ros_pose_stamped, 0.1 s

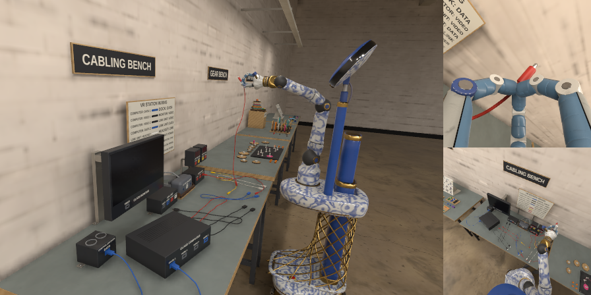R 541 72 693, 98 -17 -5, -12 -86 49, 0, tips 0 -8 134, 5 3 131, -7 6 135. Base. Camera 107 1796 702, 29 -93 -24, -95 -31 6
pose: {position: {x: 0.5408, y: 0.0716, z: 0.6927}, orientation: {x: 0.714, y: 0.124, z: 0.648, w: 0.233}}
gripper: {position: 0.0000}
thumb: {thumb_x: 0.0000, thumb_y: -0.0080, thumb_z: 0.1338}
index: {index_x: 0.0051, index_y: 0.0031, index_z: 0.1314}
middle: {middle_x: -0.0066, middle_y: 0.0064, middle_z: 0.1346}
base: {forward: 0.0000, left: 0.0000, turn_left: 0.000}

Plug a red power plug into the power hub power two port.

pose: {position: {x: 0.5391, y: 0.0332, z: 0.6566}, orientation: {x: 0.738, y: 0.129, z: 0.626, w: 0.219}}
gripper: {position: 0.0255}
thumb: {thumb_x: 0.0000, thumb_y: 0.0156, thumb_z: 0.1118}
index: {index_x: -0.0199, index_y: -0.0112, index_z: 0.1014}
middle: {middle_x: 0.0214, middle_y: -0.0130, middle_z: 0.0985}
base: {forward: 0.0000, left: -0.0003, turn_left: 0.000}
